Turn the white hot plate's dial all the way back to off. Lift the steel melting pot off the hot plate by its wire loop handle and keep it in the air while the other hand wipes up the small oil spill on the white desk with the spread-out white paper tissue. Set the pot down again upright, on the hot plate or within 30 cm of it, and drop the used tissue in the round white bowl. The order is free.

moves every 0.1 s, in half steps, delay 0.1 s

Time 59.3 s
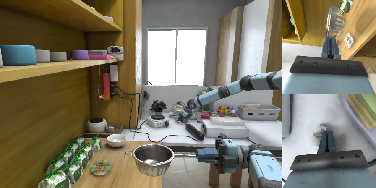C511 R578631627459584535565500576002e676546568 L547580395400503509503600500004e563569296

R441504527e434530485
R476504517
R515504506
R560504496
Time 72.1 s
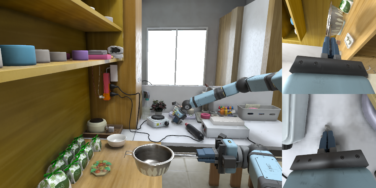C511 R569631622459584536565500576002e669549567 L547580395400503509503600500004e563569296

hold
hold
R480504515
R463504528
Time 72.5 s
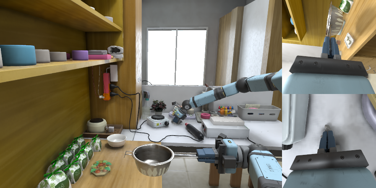C511 R568631622459584535565500576002e669549567 L547580395400503509503600500004e563569296

R480504525
R517504514
R565504505
R594504496
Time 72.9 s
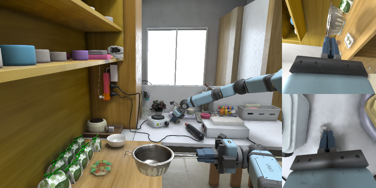C511 R567631626459584535565500576002e665552566 L547580395400503509503600500004e563569296

R582504495
R547504499
R495504511
R451504524
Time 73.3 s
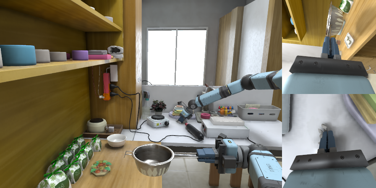C511 R580631625459584536565500576002e677545568 L547580395400503509503600500004e563569296

R429504527
R433504525
R471504516
R518504506
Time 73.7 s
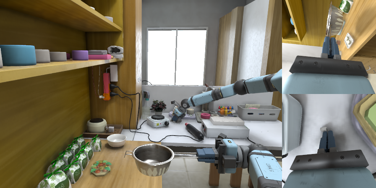C511 R567631630459584535565500576002e665553565 L547580395400503509503600500004e563569296

R563504494
R591504486
R580504488
R547504497
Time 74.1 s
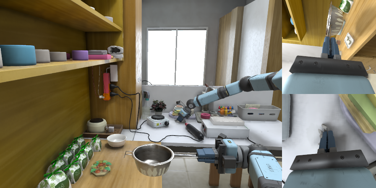C511 R580631629458584536565500576002e675548568 L547580395400503509503600500004e563569296

R495504511
R451504524e450528491
R427504529e424540485
R431504527e427538482
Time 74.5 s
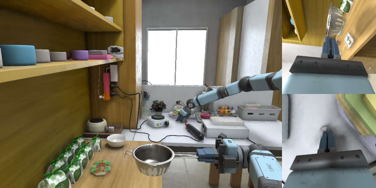C511 R577631631459584535565500576002e674548567 L547580395400503509503600500004e563569296

R471504516
R519504504
R565504495
R591504486 L502498501
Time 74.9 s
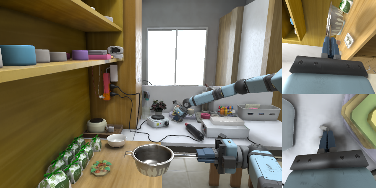C511 R574631634459584536565500576002e667552566 L547580395400503509503600500004e563569296

R580504488
R545504495
R490504507
R444504516 L499500502
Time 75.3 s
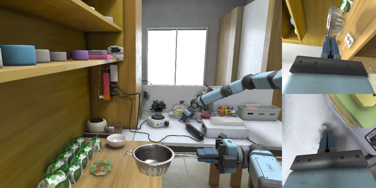C511 R586631632459584536565500576002e679545568 L547580395400503509503600500004e563569296

R420504519
R424504517
R462504505
R510504493
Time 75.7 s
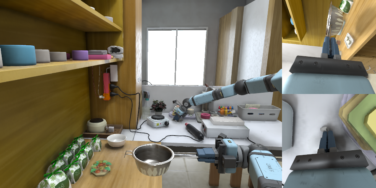C511 R571631635459584535565500576002e666553565 L547580395400503509503600500004e563569296

R554504482
R582504475
R574504479
R547504489
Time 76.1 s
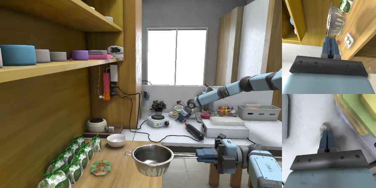C511 R579631631457583536565501576002e675548568 L547580395400503509503600500004e563569296

R497504500e487500501
R443504511
R417504516
R424504517
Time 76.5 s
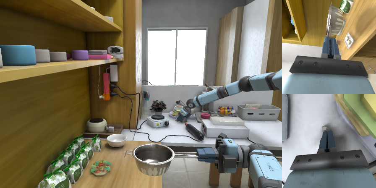C511 R577631632459584535565500576002e674548567 L547579395400503509503600500004e563569296

R464504506
R509504494
R554504482
R582504475
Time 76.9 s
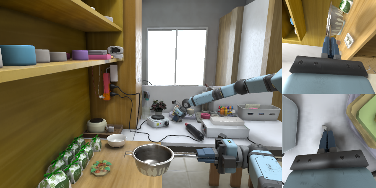C511 R571631632458584536565500576002e666552566 L547580395400503509503600500004e563569296

R574504479
R538504488
R484504501
R442504512
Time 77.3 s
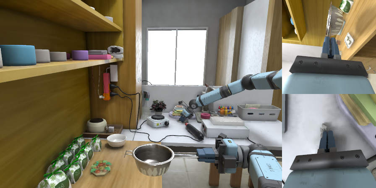C511 R582631628459584536565500576002e678545568 L547580395400503509503600500004e563569296

R420504516
R403504514
R461504506
R501504488
